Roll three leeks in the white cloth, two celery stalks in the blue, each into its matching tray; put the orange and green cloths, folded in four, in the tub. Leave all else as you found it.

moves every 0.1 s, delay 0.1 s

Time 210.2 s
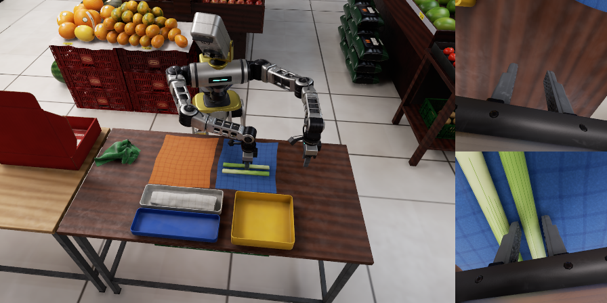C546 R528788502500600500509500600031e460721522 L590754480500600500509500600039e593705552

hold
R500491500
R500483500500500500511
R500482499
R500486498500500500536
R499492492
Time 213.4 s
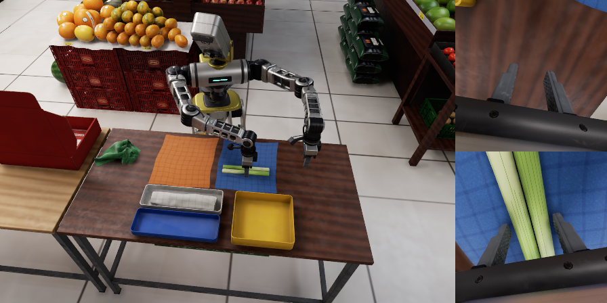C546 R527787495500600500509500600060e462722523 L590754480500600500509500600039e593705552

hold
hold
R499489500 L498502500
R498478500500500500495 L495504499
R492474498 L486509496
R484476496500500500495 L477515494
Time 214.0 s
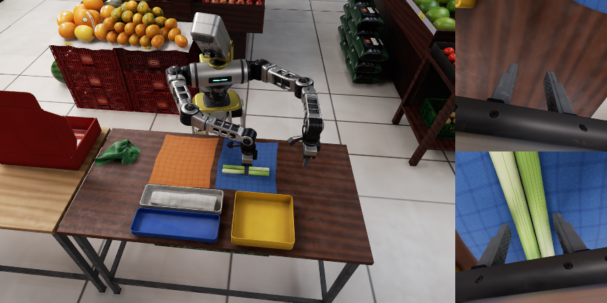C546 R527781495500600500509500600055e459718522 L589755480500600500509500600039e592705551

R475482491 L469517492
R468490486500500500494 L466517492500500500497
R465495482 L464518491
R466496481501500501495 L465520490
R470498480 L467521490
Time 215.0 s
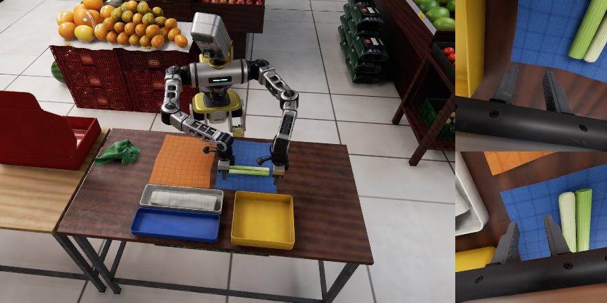C546 R500777478500600501509499600036e441716519 L557776471500600501509499600036e575715540

R497506494 L495508498
hold
hold
hold
R500507500 L499507499
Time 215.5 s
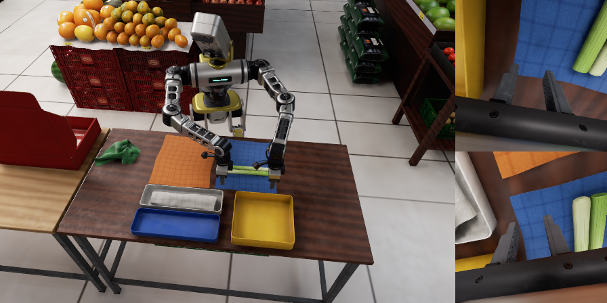C546 R499780475500600500509500600036e442718519 L555780470500600500509500600036e571718539

R500515500 L498514498
R499519499 L498518498
R499517499 L499516498
R500510500 L498510499
hold
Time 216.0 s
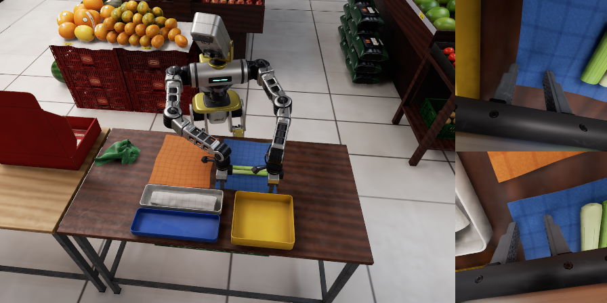C546 R498788475500600501509499600036e442722519 L554788469500600500509500600036e568722539

hold
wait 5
R499500499
R499501499 L500501500
R500502500 L500502500
R501503500 L500502500
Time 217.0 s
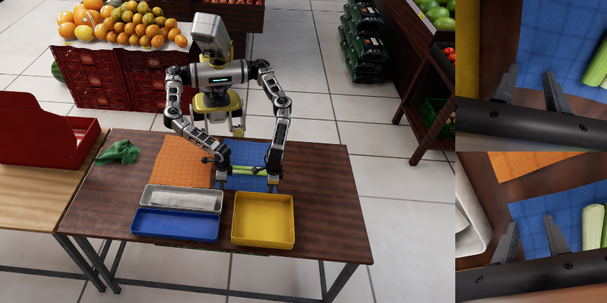C546 R498788475500600500509500600036e442722519 L554788469500600500509500600036e568722539

R500502501500500500494 L500502500500500500494
R500501502 L500502501
R500501502500500500488 L501501502500500500493
R500501503 L501502503
R500502503500500500490 L501503503500500500494
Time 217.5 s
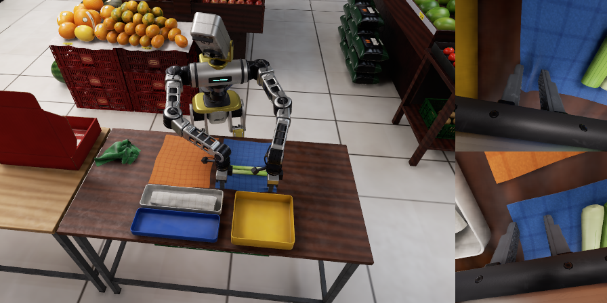C546 R498788475500600500509500600036e442722519 L554788469500600500509500600023e569722539

R500502502500500500494 L500503503
R500503502501500500490 L500503503500500500494
R501503503501500500490 L500503503
R501503504500500501492 L501504503501500500496
R500504503 L500504503
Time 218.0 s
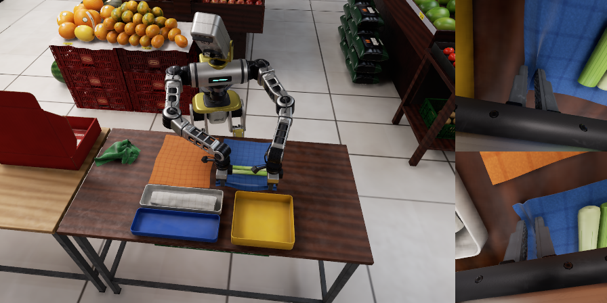C546 R498788477500600500509500600005e441722519 L554788471500600499509501600006e572722540

R500504502501500500495 L500504503501500500495
R500504503 L501504504
hold
R500504502
hold
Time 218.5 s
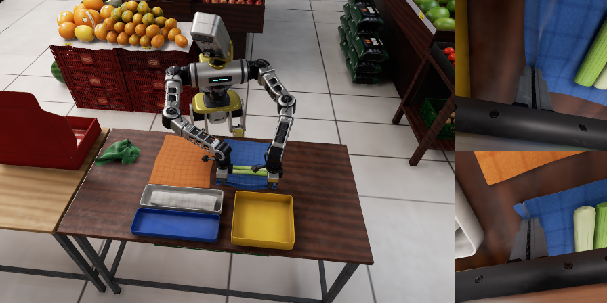C546 R499788478500600500509500600002e441722519 L554788472500600500509500600002e574721540

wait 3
R499499501 L500499502
R499493501 L500493503
R500485501499500500500 L500486504499501500500
R500481503497500500500 L500482507498501501500
R501482507495500501500 L501482509496500501500
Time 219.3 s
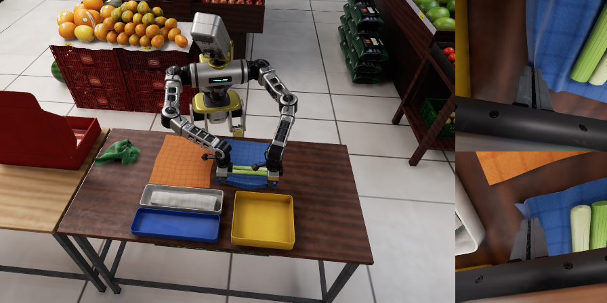C546 R498785478500600500509500600002e439720519 L554786473500600499509501600002e576720541

R501485511494500501500 L501484511494500501500
R501487514493500501500 L501486512493500501500
R501488515492500501500 L501489515492500501500
R501490516493500501500 L501491516492500501500
R501492517493500500500 L502492517493500501500
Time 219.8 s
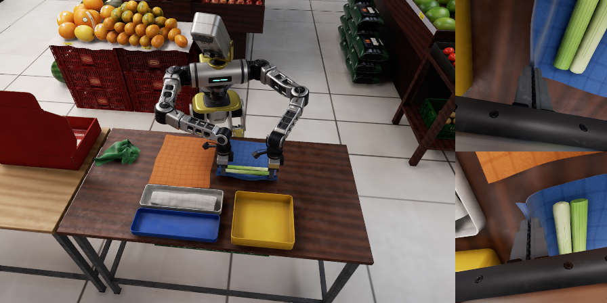C546 R499777484498599487509513599002e433714519 L555777479499599487510513599002e590714549

R502495518492500500500 L502494517493500501500
R502498518492500501500 L501498518492500501500
R501501518492500502500 L501502519492500501500
R501504518492500501500 L502505518492500501500
R502507517492500501500 L502507517492500501500
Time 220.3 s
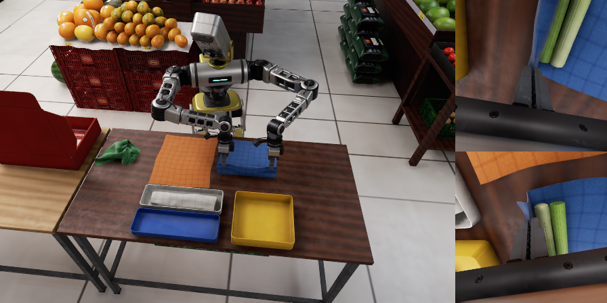C546 R500775495497596471509529595002e431710519 L555775490497596471509529595002e604713562

R502509516492500501500 L501509516492500501500
R501510514493500501500 L501510514493500501500
R500510511494500501500 L501510511494500501500
R500509507496500500500 L500509507496500500500
R501507505497500500500 L500507505498500500500
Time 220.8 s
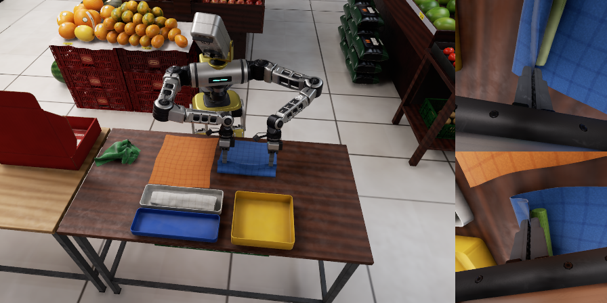C546 R500779502496591459508541591002e433711519 L556779497496591459508541591002e609715569

L500504502499500500500
R500501501
hold
hold
R501502505501499500517 L501501506500500500517
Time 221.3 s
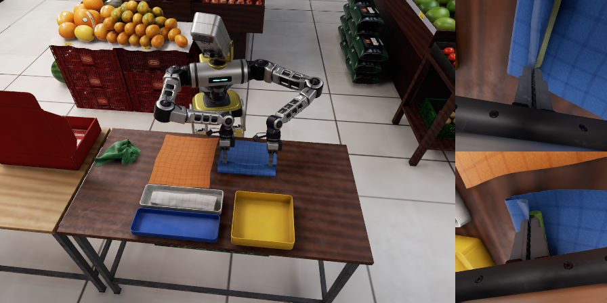C546 R500781504496590457508544590002e434712519 L556781498496590457508543590002e610717570

R501504511502499500520 L502502511501500500520
R502507512504500500500 L502506512504500499500
R502510511506500499500 L501510511506500499500
R502510511509500499500 L501511511509500499500
R502508513511500499500e499504499 L502508513511500499500e497496495
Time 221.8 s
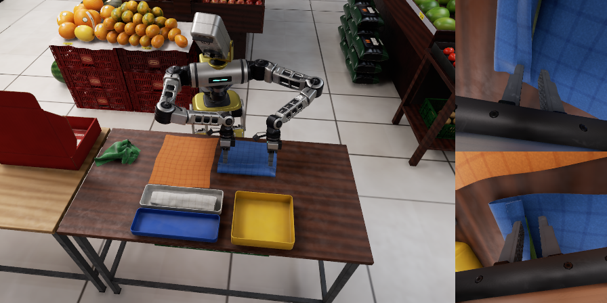C546 R501785509497593464508537593022e434714519 L557785504497593463509537593022e611717571

R502505514511500499500e498503500 L502504514511500499500e499496497
R501501515510500499505 L503501515510500499505e500496498
R501498515509500499500 L502499515509500499500
R502497515507500499503 L502497515507500499507
R502496514506500500500 L502496514506500500500
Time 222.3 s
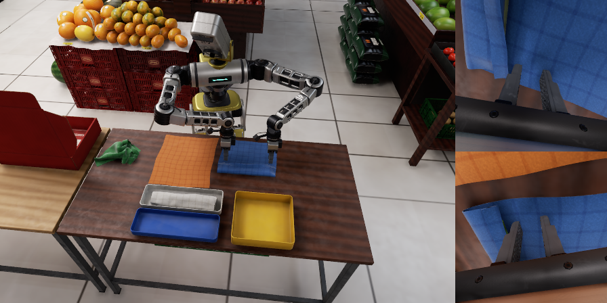C546 R502786517498598482508518598031e433716519 L558786512499598481509519598031e610715570

R501495513505500500503 L502494513505500500503
R501493513504500499500 L501493512504500499500
R501492512504500499500 L501492512504500499500
R501491510504500500500 L501491511504500500500
R502491509504500500500 L501491509504500500500
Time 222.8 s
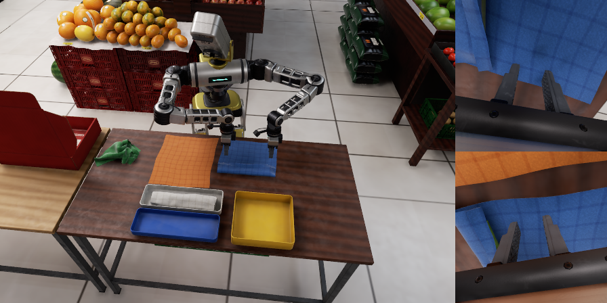C546 R503782524499600491509509599034e433715519 L559782519499600490510510599033e612713572

R501494506 L501495506
R500498502501500500503 L500498502501500500503
hold
L500500499
hold
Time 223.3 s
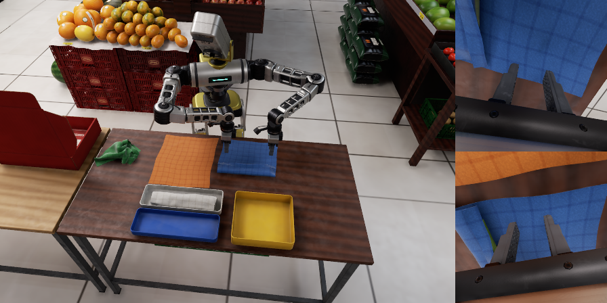C546 R503780526499600493509507599037e433715519 L559780521499600493510507599036e612713573

hold
R501500507 L502500507
R503500516501500500500 L504500516501499500500
R505501523502500500500 L505501523502499500500
R506502527503500500500 L506502527503500499500
R506503529503500500500 L507503528504500499500
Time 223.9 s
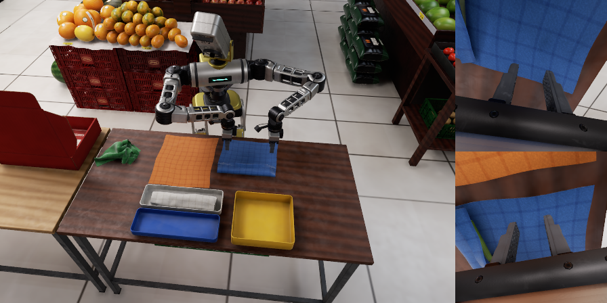C546 R504781533499600495509505600037e436716519 L561780528500600495509505599036e615713579

R506505528503501500500 L507505527504500500500
R506510522503501500500 L505511522503500500500
R504514514 L503515515
R502514508 L502514508501500500500
R501512504 L502511504
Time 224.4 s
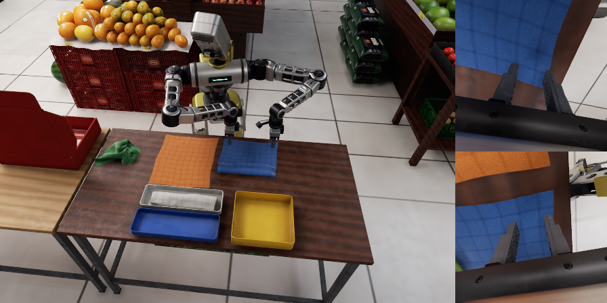C546 R507786545499600500510500600037e442720519 L564786540500600500509500600036e618716585

R501507502 L501507502
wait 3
L500500500
R499501500 L500501500
R499502500
R500503500 L500502500
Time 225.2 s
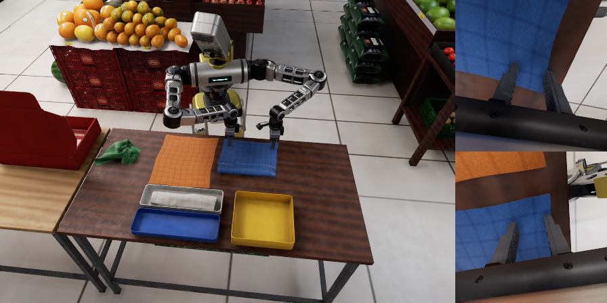C546 R507788546499600500510500600037e442721519 L564788541500600500509500600036e618716586

R500503499500500500494 L500501499500500500494
R500502498 L500501498
R500502497500500500490 L500501498500500500490
R500502497500500500493 L500502498
R499502497500500500490 L500502497500500500492
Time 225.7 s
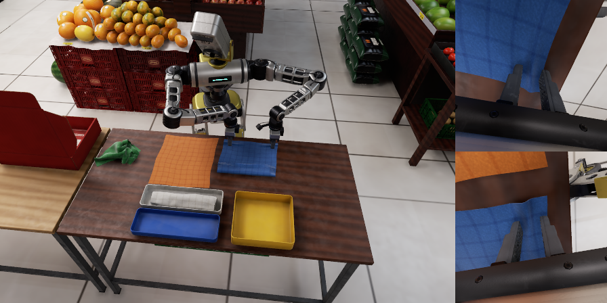C546 R507788545500600500509500600024e441722519 L564788540500600500509500600025e618717585

R499503497 L500502497
R499503497499500500495 L500502497500500500494
R499502496 L500503497
R499503496500500501496 L500503498500500500496
R499503496 L500502498
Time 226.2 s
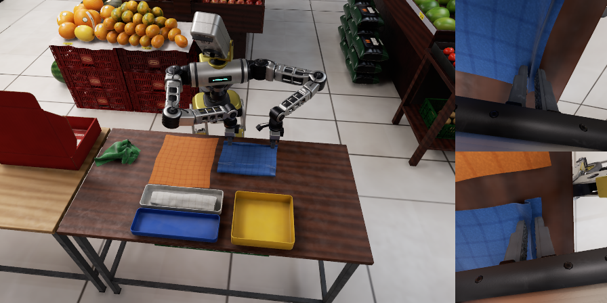C546 R507788544500600500509500600008e441721519 L564788539500600500509500600007e617717584

R499502496 L500502497500500500495
R499503496 L500503497
R499503497499500500495 L500503498
hold
hold
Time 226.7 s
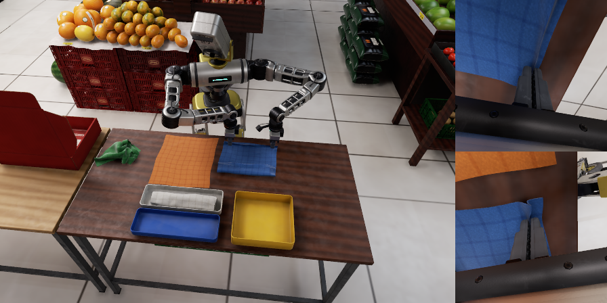C546 R507788543500600500509500600002e440721519 L564788538500600500509500600002e617717583

hold
R499493496 L500493498
R498483494 L499483496
R498473492 L498473493
R497467490501500500500 L498467490
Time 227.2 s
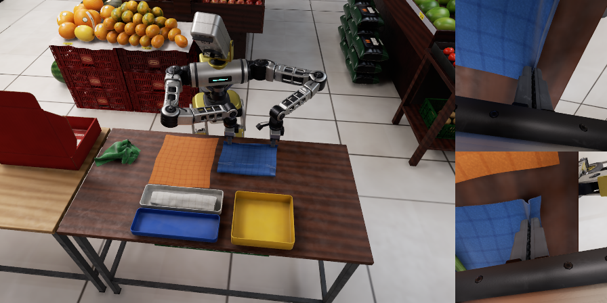C546 R507782541500600499509501600002e439718519 L563782536500600500509500600002e617715583

R497466486 L498466486
R498467483 L497467483
R498469481 L497469480
R497471478 L497471478
R496473475 L497473474
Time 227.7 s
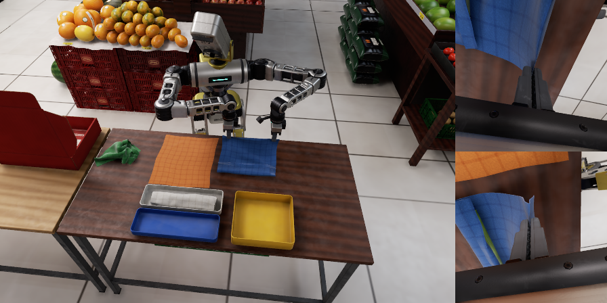C546 R505764531500600500509500600002e434709519 L562764526500600500509500600002e614708576

R496476472 L497476472
R496480469 L497480469e486489480
R496484467 L496485467e483489478
R496488465 L496488465
R496490464 L497490464
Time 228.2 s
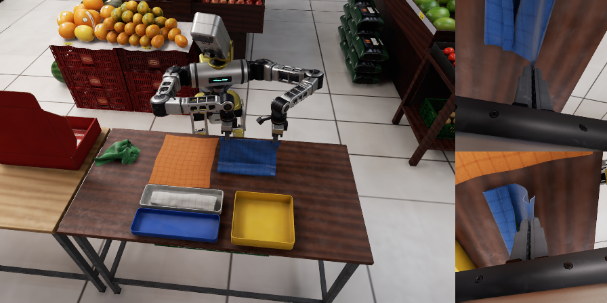C546 R503753514500600501509499600002e432705520 L560753509500600500509500600002e605703565

R496495464 L496495464
R496499463 L496499464
R495504463 L496504463
R496508464 L496508464
R496512465 L497512465
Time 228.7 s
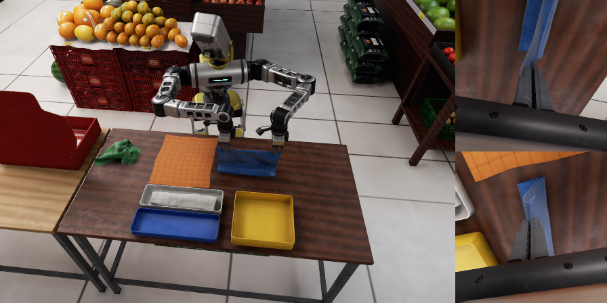C546 R501753496500600501509499600002e433705520 L558753491500600501509499600002e595703554

R496515467 L497515466
R496520469 L497520468
R496524471 L497524471
R496527475 L497528475
R496530479 L498531479
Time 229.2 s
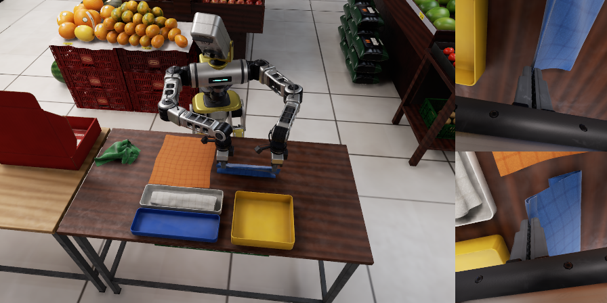C546 R499765477500600501509499600002e440712519 L555765473500600501509499600002e576710541

R497534483 L498533483
R498535487 L499534487
R498532493 L499532493
R498529498 L499529497
R499523501 L499522500
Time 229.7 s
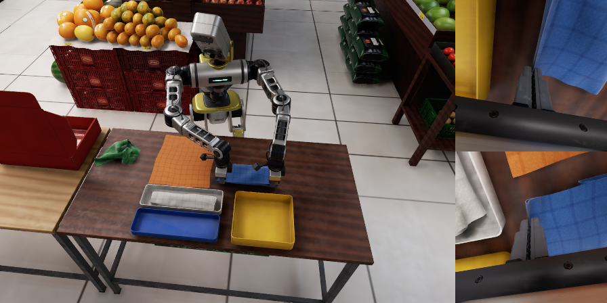C546 R497781472500600501509499600002e444719519 L554781467500600500509500600002e566719538

R499516502 L500516502
R499508502 L500508502
hold
L501500500
hold
hold
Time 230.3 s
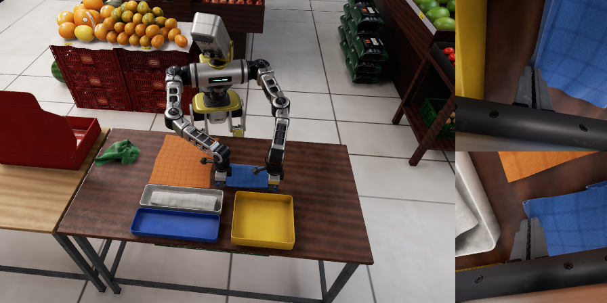C546 R497786472500600500509500600002e443723519 L554787467500600500509500600002e566722538

hold
R500501497497500501518 L500500497498500500518
R501502495494500501500 L499501493495500500500
R501501493493500500500 L497501491493500500500
R499500491493500500500 L497500491493500501500
R499500490494500501500 L498500490494500501500
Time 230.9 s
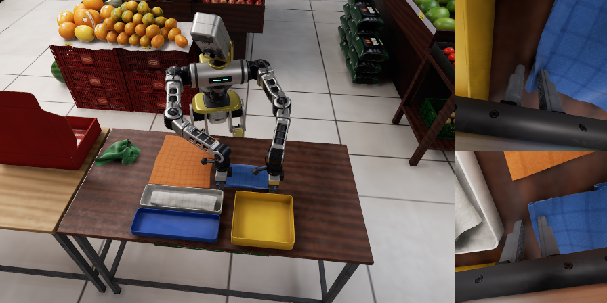C546 R497787470499600493509507599020e442723519 L554787465500600494509506599020e568722538

R500501491495500501500 L500500491495500501500
R500500495497500500500 L499501495
R500500498 L500500498499500500500
L499500500
hold
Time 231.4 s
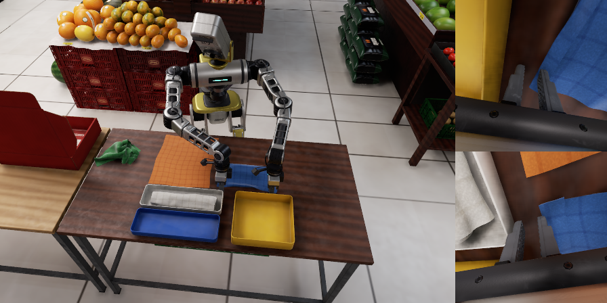C546 R497787467498599486509514599020e442723519 L553787461499599487509513599020e569723539

hold
hold
hold
R500489500 L501490500
R501478501500500500506 L501479500
R502470502501500500500 L503469501
